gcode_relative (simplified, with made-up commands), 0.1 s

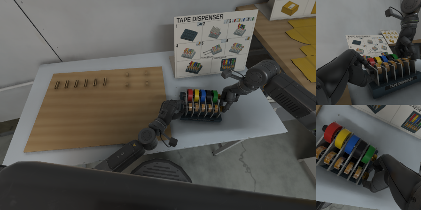R 419 -245 64, -52 11 -85, 85 4 -52, 11, tips 15 29 124, 15 65 126, 7 45 63, -10 43 56, -22 42 51. L 401 -67 62, 54 -64 -55, -73 -3 -68, 9, tips 16 -30 124, 15 -63 126, 6 -45 63, -10 -43 56, -22 -42 51. Base. Head 7 58. Camera 76 7 621, 50 7 -87, 12 -99 -1

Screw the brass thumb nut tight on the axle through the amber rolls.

T1 G91 G1 X0.0 Y0.0 Z0.0 A0.0 B-1.8 C0.0 S12.7
T1 M100 (thumb) 0.0 -1.7 0.1
T1 M100 (index) -0.1 1.9 0.2
T2 G91 G1 X0.2 Y-0.1 Z0.8 A-0.2 B1.8 C0.0 S10.0
T2 M100 (thumb) 0.0 1.2 0.0
T2 M100 (index) 0.0 -1.4 0.2
